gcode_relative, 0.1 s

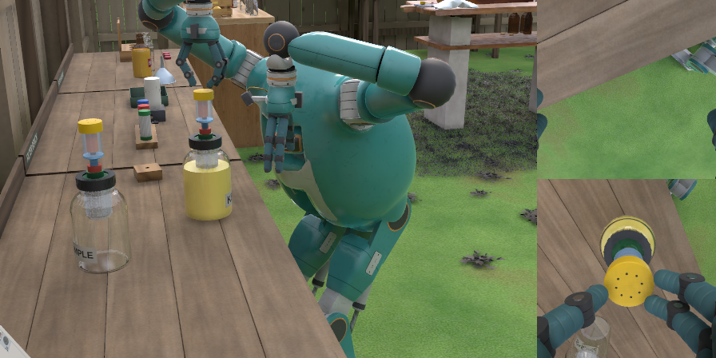R 389 8 335, 1 0 -100, -64 77 0, 32, tips 0 -24 146, 12 30 146, -12 22 147. L 382 302 223, 0 0 -100, -78 -62 0, 126, tips 0 76 145, 12 -74 146, -12 -74 146. Base. Camera 1230 1408 657, -56 -76 -33, -80 60 -2

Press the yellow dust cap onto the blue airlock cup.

T1 G91 G1 X0.0 Y0.0 Z0.0 A0.0 B0.0 C0.0 S54.9
